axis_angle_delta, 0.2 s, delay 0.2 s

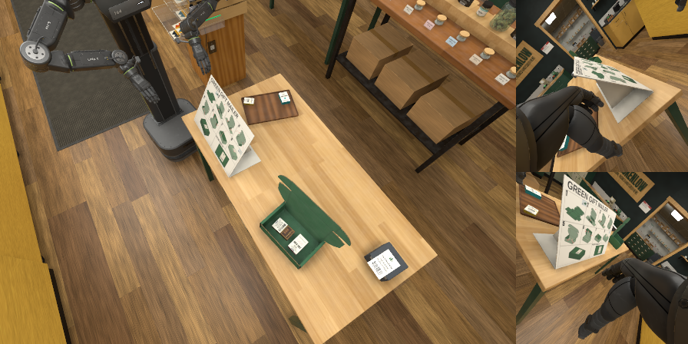R 416 -151 204, 13 3 -99, 97 20 14, 81, tips 12 -11 103, 18 88 105, 3 90 106, -10 90 102, -24 88 86. L 418 149 202, 14 -3 -99, -97 21 -14, 68, tips 13 1 104, 18 -79 105, 3 -80 105, -11 -80 102, -23 -80 90. Base. Camera 1456 -345 1219, -33 29 -90, 64 77 1

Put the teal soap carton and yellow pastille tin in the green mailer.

right position: 0.0 0.0 0.0; thumb: 0.0 -0.1 0.0; index: 0.0 0.1 0.0; middle: 0.0 0.0 0.0; ring: 0.0 0.0 0.0; little: 0.0 0.0 0.0
left position: 0.0 0.0 0.0; gripper: 6.8; thumb: 0.0 0.0 0.0; index: 0.0 0.0 0.0; middle: 0.0 0.0 0.0; ring: 0.0 0.0 0.1; little: 0.0 0.0 0.0
base: 0.4 12.0 -6.4
